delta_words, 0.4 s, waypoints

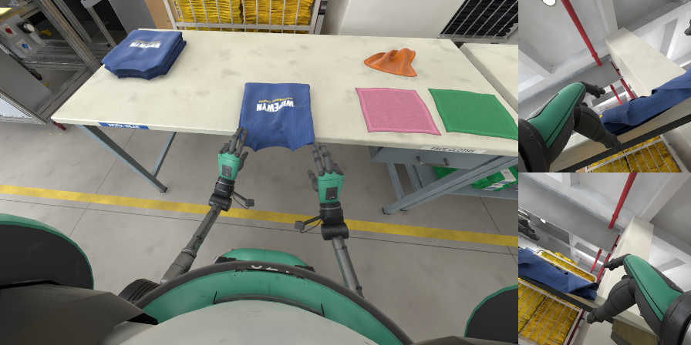R 170 469 309, -15 18 97, -2 -98 18, 96, tips 16 -12 123, 23 103 125, 6 106 126, -10 40 66, -21 39 60. L -57 477 391, 36 5 93, -1 100 -6, 96, tips 15 12 123, 24 -105 124, 6 -106 125, -10 -40 67, -21 -39 60. Base. Head 6 53. Camera 1271, -1 87 50, 100 1 0

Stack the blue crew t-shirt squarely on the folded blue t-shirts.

R right 0t500500501i500502499m500500500r500500500l500500500 L right 7 down 1 away 26 tipaway 0t500499500i500500500m500500500r500500500l500500501 B500500500
